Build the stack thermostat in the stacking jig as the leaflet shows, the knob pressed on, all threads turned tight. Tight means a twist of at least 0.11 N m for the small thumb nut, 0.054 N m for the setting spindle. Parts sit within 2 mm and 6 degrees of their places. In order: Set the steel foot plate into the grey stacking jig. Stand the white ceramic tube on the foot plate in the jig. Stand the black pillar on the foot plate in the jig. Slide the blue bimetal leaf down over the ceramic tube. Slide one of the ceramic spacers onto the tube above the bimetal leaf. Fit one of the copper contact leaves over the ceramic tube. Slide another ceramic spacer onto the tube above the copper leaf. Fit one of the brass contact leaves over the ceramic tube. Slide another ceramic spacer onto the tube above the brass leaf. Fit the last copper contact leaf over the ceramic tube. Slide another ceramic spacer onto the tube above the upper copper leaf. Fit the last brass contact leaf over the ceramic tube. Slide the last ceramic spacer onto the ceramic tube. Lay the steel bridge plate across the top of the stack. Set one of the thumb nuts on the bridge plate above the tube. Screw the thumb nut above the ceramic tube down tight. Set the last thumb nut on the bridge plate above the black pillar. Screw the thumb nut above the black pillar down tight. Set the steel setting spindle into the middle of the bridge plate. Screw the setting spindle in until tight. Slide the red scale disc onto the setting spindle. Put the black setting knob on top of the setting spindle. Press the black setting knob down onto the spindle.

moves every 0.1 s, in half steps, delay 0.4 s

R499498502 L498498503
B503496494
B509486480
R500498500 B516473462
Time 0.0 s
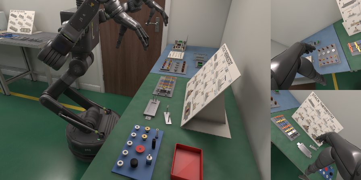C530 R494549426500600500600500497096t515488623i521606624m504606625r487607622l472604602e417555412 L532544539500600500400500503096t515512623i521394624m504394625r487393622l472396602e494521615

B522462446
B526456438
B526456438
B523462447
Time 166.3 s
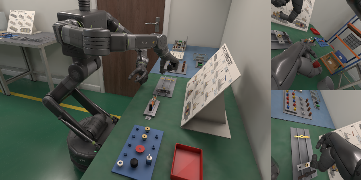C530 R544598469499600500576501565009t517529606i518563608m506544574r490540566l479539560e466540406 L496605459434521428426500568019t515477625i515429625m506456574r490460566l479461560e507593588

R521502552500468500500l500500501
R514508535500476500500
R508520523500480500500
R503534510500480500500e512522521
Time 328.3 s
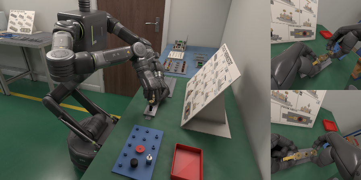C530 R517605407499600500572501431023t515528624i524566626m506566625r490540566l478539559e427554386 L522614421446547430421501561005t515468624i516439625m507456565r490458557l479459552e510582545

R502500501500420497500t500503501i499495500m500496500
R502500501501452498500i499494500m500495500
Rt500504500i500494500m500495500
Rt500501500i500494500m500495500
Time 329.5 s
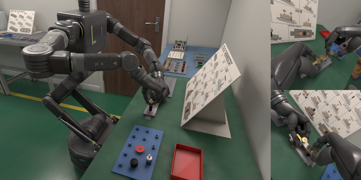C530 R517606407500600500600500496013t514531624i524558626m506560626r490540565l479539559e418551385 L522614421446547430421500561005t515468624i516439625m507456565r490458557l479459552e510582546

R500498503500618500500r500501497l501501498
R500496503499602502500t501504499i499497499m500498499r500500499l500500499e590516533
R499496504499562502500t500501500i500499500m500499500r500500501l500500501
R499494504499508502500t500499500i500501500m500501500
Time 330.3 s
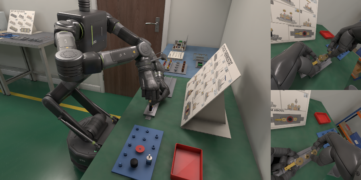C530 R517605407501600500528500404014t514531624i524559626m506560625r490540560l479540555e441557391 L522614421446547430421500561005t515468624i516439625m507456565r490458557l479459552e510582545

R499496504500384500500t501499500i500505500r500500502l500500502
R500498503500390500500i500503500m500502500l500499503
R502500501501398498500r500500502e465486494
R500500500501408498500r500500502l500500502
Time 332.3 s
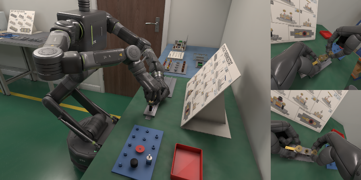C530 R517606407500600500571500429012t515532624i524558626m507560626r491540561l479539555e432555388 L522614421446547430421500561005t515468624i516439625m507456565r490458557l479459552e510582545

Rt500498500i500502500m500501500
Rt500498500i500503500m500502500
Rt500496500i500504500m500503500
Rt500498500i500506500m500504499r500500502l500500502
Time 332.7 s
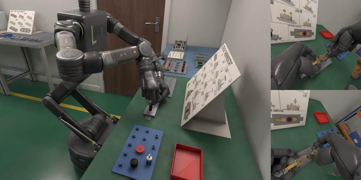C530 R517606407500600500528500404014t515531624i524559625m507562626r491540560l479540554e442557391 L522614421446547430421500561005t515468624i516439625m507456565r490458557l479459552e510582545

Rm499502499l501499503
R499498502r500500502l500499503
Rr499500502l500500502
hold
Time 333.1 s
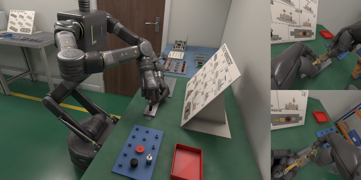C530 R517606407500600500528500404021t514528624i524562625m507565626r491540561l479540555e442557392 L522614421446547430421500561005t515468624i516439625m507456565r490458557l479459552e510582545

Rr500500502l500500501
hold
hold
R499494502500458500500r500501501
R498490503500416500500
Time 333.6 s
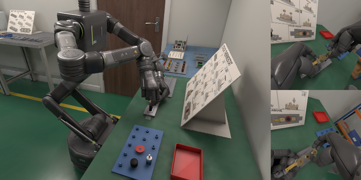C530 R517606407500600500528500404024t514528624i524566625m506566625r490539565l478539559e442557391 L522614421446547430421500561005t515468624i516439625m507456565r490458557l479459552e510582545

R494490501498386499500e400472465
R496492502500382497500
R499494502501386498500
R499498502501390498500
R499498502501398498500
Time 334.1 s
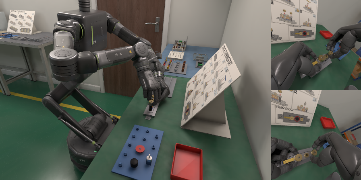C530 R517605407499600500566501424024t514528624i524566625m506566625r490540566l478539559e432555387 L522614421446547430421500561005t515468624i516439625m507456565r490458557l479459552e510582545

R499500502500406497500
R502500501500418497500t501503500i500497500m500497500
R502500501501446498500t501505500i500495500m500496500
R500500503t500504500i500495500m500496500
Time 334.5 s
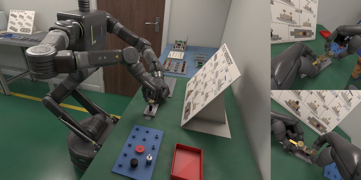C530 R517605407499600500598501479024t514528624i524566625m506566625r490540566l478539559e421552385 L522614421446547430421500561005t515468624i516439625m507456565r490458557l479459552e510582546

Rt500499500i500495500m500496500
R498498503500508500500i500495500m500496500
R499498502500536500500i500495500m500501500
R498498503500564500500i500494500m500501500
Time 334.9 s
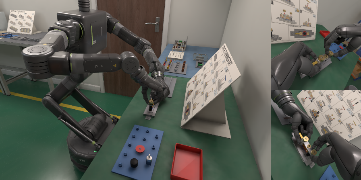C530 R517605407500600501597500524016t515531624i524562625m506562625r490540566l478539559e418552385 L522614421446547430421500561005t515468624i516439625m507456565r490458557l479459552e510582546

R498498503497584500500t500501500i499499500m500499500
R499498502497596500500t501506499i499498498m500496499r500500499l501500499
R500498500500606500500t501508498i499497498m500495498r500500497l501500497
R500498500501610498500
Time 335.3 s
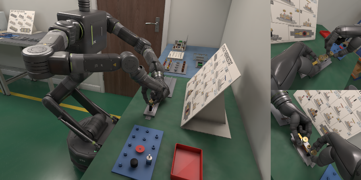C530 R517605407500600501600500504015t515529624i525557626m506562625r490540566l478539559e418552385 L522614421446547430421500561005t515468624i516439625m507456565r490458557l479459552e510582546

R499498502500614500500i499496499r500500497l501500497
R499498502500616500500r500500497e597516530
R499496502497606500500t500504499i499498499m500497499r500500499l500500499
R499496502497566500500t500501500i500501500m500499500r500500501l500500501
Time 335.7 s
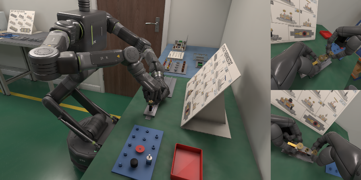C530 R517606407500600501582500442012t515532624i524556625m506560625r491540563l479539557e426555386 L522614421446547430421500561005t515468624i516439625m507456565r490458557l479459552e510582545

R498494503499516502500t500499500i500502500m500501500r500500502
R496492502500454500500t500498500i500502500l500500501
R496490502500410500500t500497500i500503500m500502499
R497492500500386500500t500497500i500503500
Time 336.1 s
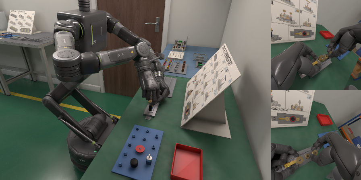C530 R517606407501600500530500405012t515532624i524556625m506561625r491540562l479539555e441558391 L522614421446547430421500561005t515468624i516439625m507456565r490458557l479459552e510582545

R499494502500382500500i500503500m500503500e404476473
R499496502500384500500t501500500
R499498504501388498500t500501500m500501500e438476487
R500498503500398497500i500499500
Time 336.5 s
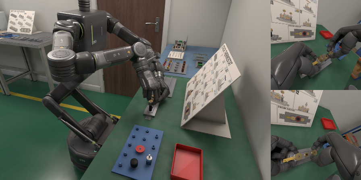C530 R517605407500600500568500427018t515529624i524560625m506563625r491540563l479539556e430555387 L522614421446547430421501561005t515468624i516439625m507456565r490458557l479459552e510582545

R499498502501406496500i500501500
R500498500501426496500t499504500i500496500m500496500r499500503l500500503
R500500500501458498500
R500500503500484500500i500496500m500496500
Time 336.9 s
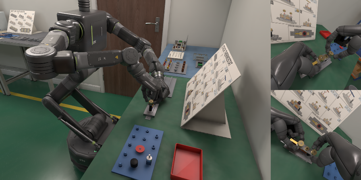C530 R517605407499600500600501490019t516529624i524561625m506565625r491540563l479539556e419551385 L522614421446547430421500561005t515468624i516439625m507456565r490458557l479459552e510582545

Rt500498500i499500500m500496500
R499498502500514500500m500496500
R499498502500544500500t500504499i499498499m500500499
R497498500500570500500i500497499m500500499r500500497l500501498
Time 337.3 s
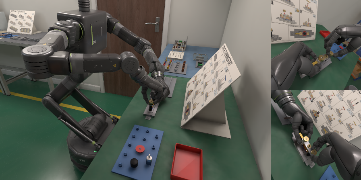C530 R517605407500600500597500524014t515531624i524559625m506561625r490540566l479539559e418552385 L522614421446547430421500561005t515468624i516439625m507456565r490458557l479459552e510582546

R498498503500588500500
R499498502500600500500t501503500m500497499r500500497l501500497
R500498503498608499500t502503500r500501497l501500498
R500498503498612499500t502504499i499497499l500501498
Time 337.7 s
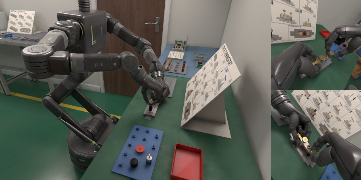C530 R517605407500600500600500501014t515531624i524558625m506561625r490540565l478539559e418552385 L522614421446547430421500561005t515468624i516439625m507456565r490458557l479459552e510582546

R500498503500616500500t501505499r500501498l500501498e591518524
R500498503500618500500i499496499m500497499r500501498l500501498
R499498504500594500500t501503500i500498500m500498500r500500499l500500499
R499498504499556502500t501500500i500501500m500501500r500500501l500499501
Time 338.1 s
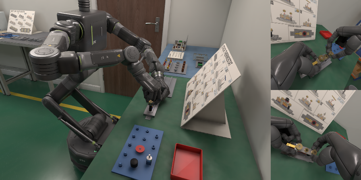C530 R517606407500600500579500438013t515532624i524558625m506561625r490541561l479540556e426554386 L522614421446547430421501561005t515468624i516439625m507456565r490458557l479459552e510582545

R498498503t500499500l500500501
Rt500498500i500502500m500501500r500500501l500500501
Rt500497500i500502500m500502500
Rt500497500i500503500m500503500
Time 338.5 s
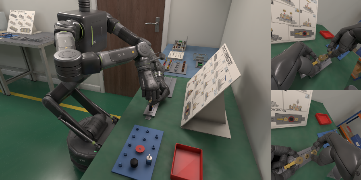C530 R517605407501600500529500404013t514532624i524558625m506562625r490541560l478540554e441558391 L522614421446547430421500561005t515468624i516439625m507456565r490458557l479459552e510582545

Rt500499500i500503500
hold
Ri500502500r500500501l501500501
Rt501500500i500502500r500500502l501499502
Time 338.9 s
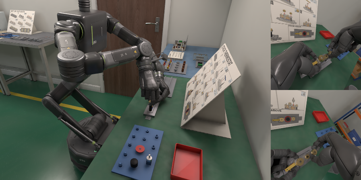C530 R517606407500600500527500404019t514529624i524561625m506564625r490541561l478540555e442558391 L522614421446547430421500561005t515468624i516439625m507456565r490458557l479459552e510582546

Ri500502500l501499503
Rr500500502
Rt500499500m500501500r500500502l500500502
Rr500500502
Ri499501500
R499496502500492500500r500499501
R499494502500456500500
R497492500500416497500e427476472
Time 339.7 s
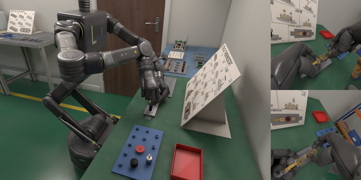C530 R517606407500600500528500404023t515528624i524565625m507566625r490541565l479539559e442558392 L522614421446547430421500561005t515468624i516439625m507456565r490458557l479459552e510582546

R497492500500390497500 Lt501492498i500504499
R496492502500384500500
R499494502500386500500
R499496502501390498500
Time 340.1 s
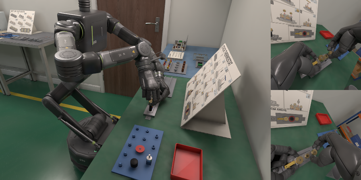C530 R517605407500600500551500414023t515528624i523566625m507566625r490540566l478539559e436556389 L522614421446547430421500561005t515468624i516439625m507456565r490458557l479459552e510582545

R500498500501400498500
R500500500500406497500
R502500501500418497500t500503500i500497500m500497500
R500500503501448498500t500505500i500495500m500495500
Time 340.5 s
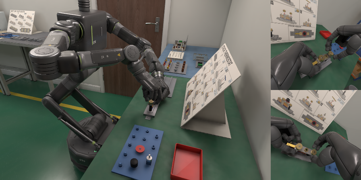C530 R517605407499600500596501470023t515528624i523566625m507566625r490540566l478539559e420553385 L522614421446547430421501561005t515468624i515439625m507456565r490458557l479459552e510582546

R499500502501478498500m500495500
Rt500502500i500495500m500495500
R499498502500506500500t500499500i500495500m500495500
R498498503500534500500t500502500i500499500m500499500
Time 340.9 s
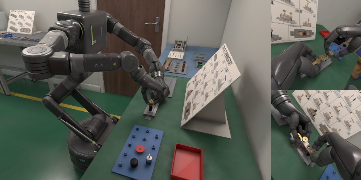C530 R517605407500600500597500522018t515530624i523563625m507563625r490540566l478539559e418552385 L522614421446547430421500561005t515468624i515439625m507456565r490458557l479459552e510582546

R498498503500564500500t501508498i500499499m500499499r500500499l500500499
R498498503500586500500t501510497m500498498r500500497l501500497
R500498503500596500500t502509498i499496499m499495498
R500498503500604500500r500500497l501501497
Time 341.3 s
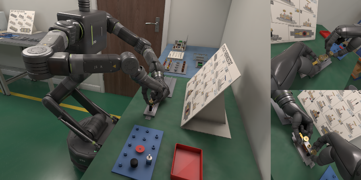C530 R517605407500600501598500517015t515530625i524559626m507560626r490540566l478539559e418552385 L522614421446547430421500561005t516468624i515439625m507456565r490458557l479459552e510582546

R500498503500612500500r500500497
R500498503500616500500r500500497l500500498e588516522
R500498503499616502500r500500497l500500498
R500498503499604502500t501505499i500497499m500497499r500500499
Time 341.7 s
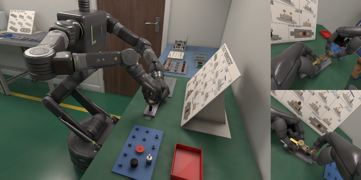C530 R517606407500600501591500459013t515533624i524560626m506560625r490540563l479540556e422554385 L522614421446547430421501561005t516468624i515439625m507456565r490458557l479459552e510582546

R499496504499568502500t500501500i500499500m500499500r500500501l500500501
R498494503499516502500t500499500i500501500m500501500
R498494503499454502500t500499500i500502500m500502500
R497492500500410500500t501498500i500502500
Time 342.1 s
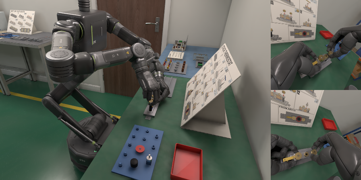C530 R517606407501600500540500408013t515532625i524560626m506560625r490540559l479540554e438558390 L522614421446547430421500561005t516468624i515439625m507456565r490458557l479459552e510582545

R497492500500388500500t500498500i500503500m500503500e405474468
R499494502500382500500t500497500i500504500m500504500e406472474
R499496504500384500500r500500502l500500502
R500498503500388500500
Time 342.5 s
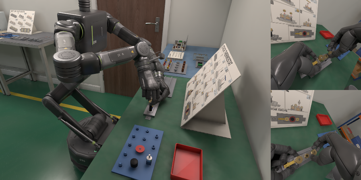C530 R517605407501600500553500415017t515530625i524562626m506562626r490540561l479540555e435557389 L522614421446547430421500561005t516468624i515439625m507456565r490458557l479459552e510582545

R499498502501398498500r500500502e460484494
R500500500501406498500r500500502l500500502
R502498501502426497500t500507500i500494500m500494500r500501503l501499503
R500500503502458497500
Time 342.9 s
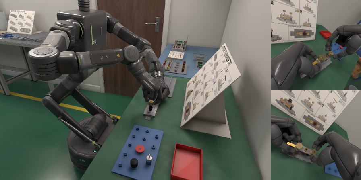C530 R517605407499600500597501475023t515528625i524566626m506566626r490540563l478540556e420553385 L522614421446547430421501561005t516468624i515439625m507456565r490458557l479459552e510582545

R500500503t500507499i500493499m500494499
R498500503500498500500t501501499i500493499m500494499
R499500502500514500500t501505499i500498500m500498499
R499500502499544502500t501510497i499497499m500497498r500500498l500500498
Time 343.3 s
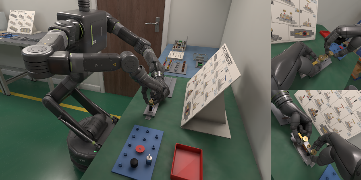C530 R517605407500600501597500523015t514531625i524562626m506562626r490540566l479539559e418552385 L522614421446547430421500561005t516468624i515439625m507456565r490458557l479459552e510582545

R498500503499570502500t501512497r500500497
R498498503500588500500t501510497m500496498l500500497
R500498503500598500500i499496499r500500497
R500498503500608500500t502508498r499500497l501501498
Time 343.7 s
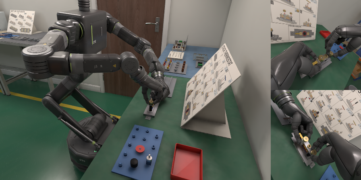C530 R517605407500600501599500514013t514532625i524559626m506560626r490541565l479539559e417552385 L522614421446547430421500561005t516468624i515439625m507456565r490458557l479459552e510582545

R500498503498612499500l501501498
R500498503498616499500r500500497l500501498
R500498503500618500500e598520531
R499498502500596500500t501504499i499498499m500497499r500500499
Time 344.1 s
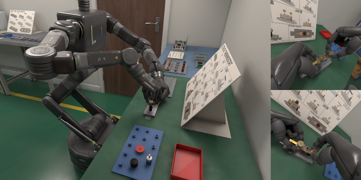C530 R517606407500600501589501454013t514533624i524560626m506561625r490540561l479539556e423554386 L522614421446547430421500561005t516468624i515439625m507456565r490458557l479459552e510582545

R499498502499554502500t500501500i500501500m500500501r500500502l501500501
Rt500499500m500501500
Rt500499500i500502500m500502500
R499498502500500500500t500498500i500502500m500502499
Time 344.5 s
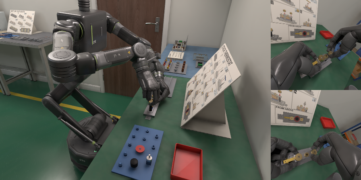C530 R517606407501600500536500407013t514532624i524560626m506561625r490540559l479540554e439557390 L522614421446547430421500561005t516468624i515439625m507456565r490458557l479459552e510582545

Rt500497500i500503500m500503500
Rt500496500i500504500m500503500
Rt501498500i500504500r500500502l500499501
Ri500502500l500499502
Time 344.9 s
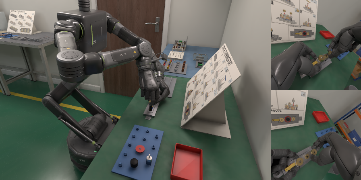C530 R517606407501600500528500404017t514530625i524562626m506563626r490540561l479540555e441558391 L522614421446547430421501561005t516468624i515439625m507456565r490458557l479459552e510582545

Rr500500502l500499502
Rr500500502l500500502
Rr500500502l500500502
Rr500500502l500500502
hold
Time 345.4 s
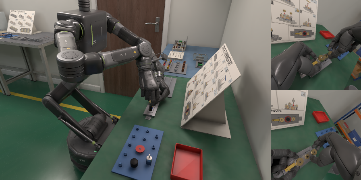C530 R517606407501600500528500404024t515527625i524566626m506566626r490540564l479539558e441558391 L522614421446547430421500561005t516468624i515439625m507456565r490458557l479459552e510582545

hold
R500494503500458500500
R500490503499416502500
R497490500499386502500e404474465
R496492502500382500500e402476471 Lt499492498i501506498
R497496500501384498500e414476480
R499498502501388498500
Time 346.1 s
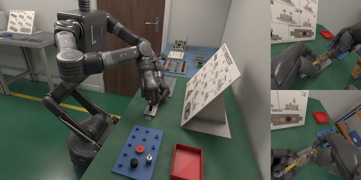C530 R517605407500600500542500409024t515527625i524566626m506566626r490540565l479539559e436557389 L522614421446547430421500561005t516468624i515439625m507456565r490458557l479459552e510582545

R499498502500396497500
R500500503500404497500e478488496
R500500500500420497500t500505500i500495500m500495500
R500500500501450498500t500506500i500493500m500494500
